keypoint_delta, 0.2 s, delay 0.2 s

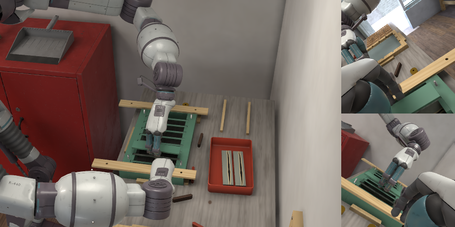R -30 1068 976, 7 91 40, 16 -41 90, 22, tips 21 37 153, 33 79 154, 9 79 154. L -55 1080 1165, 0 100 -1, 17 1 99, 31, tips 22 -33 153, 34 -84 154, 9 -85 154. Base. Camera 1167, 0 63 78, 100 1 0

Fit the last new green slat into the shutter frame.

R500500500501498504499502496t500500500i500500500m500500500 L535499525497500486502500515t501490498i499505499m500505499
